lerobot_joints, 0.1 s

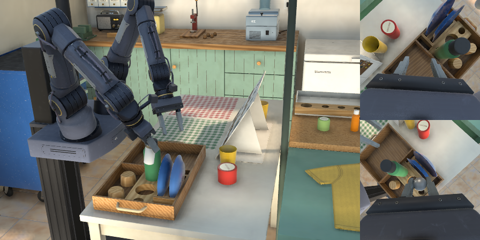R joints 27 15 -2 104 15 51 -91, 430 -339 230, 25 40 -88, 78 -63 -6, 33. L joints -40 41 -3 110 -29 14 12, 427 -101 183, 31 -37 -88, -77 -64 0, 58. Torso joints 590. Base. Camera 894 -1523 844, -27 88 -38, 96 28 -4
{"right_j1.pos": 27.4, "right_j2.pos": 14.5, "right_j3.pos": -2.5, "right_j4.pos": 104.2, "right_j5.pos": 15.2, "right_j6.pos": 51.4, "right_j7.pos": -91.0, "right_grip.pos": 30, "left_j1.pos": -39.7, "left_j2.pos": 41.4, "left_j3.pos": -3.0, "left_j4.pos": 110.0, "left_j5.pos": -29.0, "left_j6.pos": 14.2, "left_j7.pos": 11.8, "left_grip.pos": 53, "t1.pos": 590.0, "forward.pos": 0.0, "left.pos": 0.0, "turn_left.pos": 0.0}

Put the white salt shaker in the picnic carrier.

{"right_j1.pos": 38.0, "right_j2.pos": 17.7, "right_j3.pos": -1.8, "right_j4.pos": 109.4, "right_j5.pos": 25.3, "right_j6.pos": 45.8, "right_j7.pos": -110.0, "right_grip.pos": 0, "left_j1.pos": -39.7, "left_j2.pos": 41.5, "left_j3.pos": -3.0, "left_j4.pos": 110.0, "left_j5.pos": -29.0, "left_j6.pos": 14.2, "left_j7.pos": 11.7, "left_grip.pos": 53, "t1.pos": 590.0, "forward.pos": 0.1, "left.pos": 0.1, "turn_left.pos": 0.0}
